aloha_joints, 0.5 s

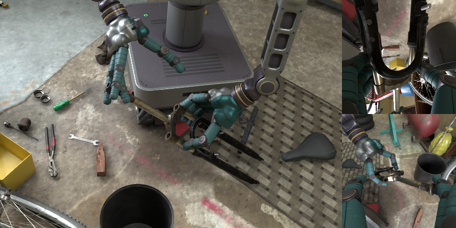R joints 107 96 41 120 -5 -12 -47, 486 -239 504, 72 40 -57, 50 -87 1, 202, tips 0 -119 232, 37 164 207, 0 118 234, -37 164 207. L joints -1 106 -18 65 76 40 103, 571 -115 312, -8 -66 -75, 99 -16 3, 102, tips 0 66 231, 37 -64 234, 0 -64 234, -37 -69 235. Torso joints 20. Camera 1372 -420 1402, -62 18 -76, 20 98 7
[-0.010, 1.846, -0.311, 1.134, 1.320, 0.705, 1.802, 0.50, 0.000, 0.066, 0.231, 0.037, -0.064, 0.234, 0.000, -0.064, 0.234, -0.037, -0.069, 0.235, 1.865, 1.681, 0.711, 2.100, -0.079, -0.217, -0.823, 1.00, 0.000, -0.119, 0.232, 0.037, 0.164, 0.207, 0.000, 0.118, 0.234, -0.037, 0.164, 0.207, 0.020]

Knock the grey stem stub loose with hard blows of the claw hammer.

[-0.018, 1.849, -0.325, 1.125, 1.309, 0.715, 1.837, 0.73, 0.000, 0.085, 0.232, 0.037, -0.086, 0.234, 0.000, -0.094, 0.233, -0.037, -0.094, 0.234, 1.832, 1.665, 0.700, 2.143, -0.084, -0.330, -0.842, 1.00, 0.000, -0.119, 0.232, 0.037, 0.164, 0.207, 0.000, 0.122, 0.232, -0.037, 0.159, 0.211, 0.021]
